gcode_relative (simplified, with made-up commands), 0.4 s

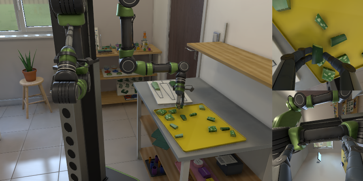R 117 -264 1323, -57 81 14, -12 9 -99, 126, tips 0 -75 146, 12 74 147, -12 74 147. L 369 362 860, 6 4 -100, 15 -99 -3, 26, tips 0 21 145, 12 -21 146, -12 -21 146. Base. Camera 784 -940 1530, -45 80 -39, 87 49 0

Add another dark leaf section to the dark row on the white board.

T2 G91 G1 X-51.3 Y92.0 Z7.2 A11.8 B0.2 C-20.8 S10.9
